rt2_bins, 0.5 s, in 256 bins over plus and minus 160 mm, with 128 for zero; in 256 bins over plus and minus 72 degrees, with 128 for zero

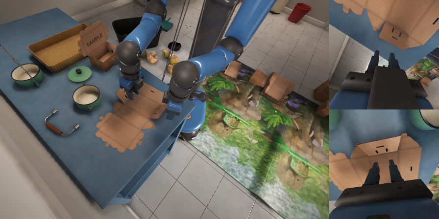R 507 -24 45, 0 0 -100, -99 -16 0, 30. L 484 171 77, 1 -5 -100, -89 -46 1, 30. Base. Camera 768 309 593, -46 -27 -85, -64 76 10

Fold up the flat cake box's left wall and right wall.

0 128 129 126 128 128 128 174 122 125 114 128 127 100 174 128 128 128
